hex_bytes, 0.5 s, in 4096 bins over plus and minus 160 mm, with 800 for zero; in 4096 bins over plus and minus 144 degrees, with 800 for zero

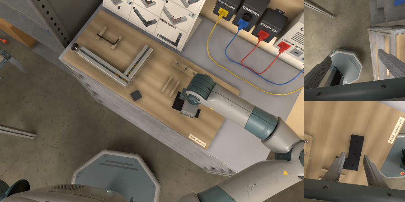R 152 966 215, 0 100 1, -36 1 -93, 50. L -479 827 256, 0 100 0, 56 0 83, 128. Base. Camera 1867, 1 97 24, 100 -1 0

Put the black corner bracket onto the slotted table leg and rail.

8068038398027FF8059C4800800800800800800000800800800
